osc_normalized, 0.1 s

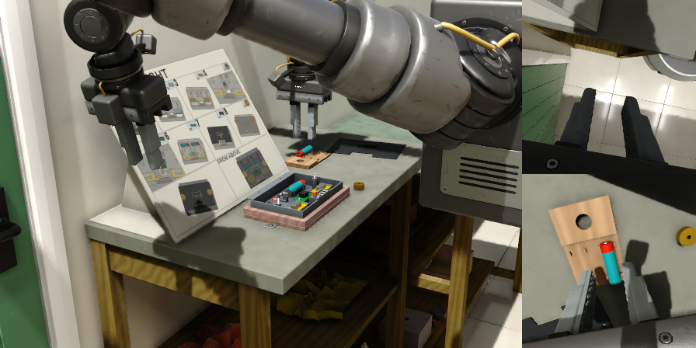R 562 -235 58, 0 0 -100, 100 6 0, 27. L 474 329 186, 2 -26 -97, -100 -5 0, 27. Base. Camera -169 944 486, 55 -76 -35, -82 -58 -3

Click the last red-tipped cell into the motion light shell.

[0.000, 0.000, 0.000, 0.000, 0.000, 0.000, 0.51, 0.000, 0.000, 0.000, 0.000, 0.000, 0.000, 0.51, 0.000, 0.000, 0.000]
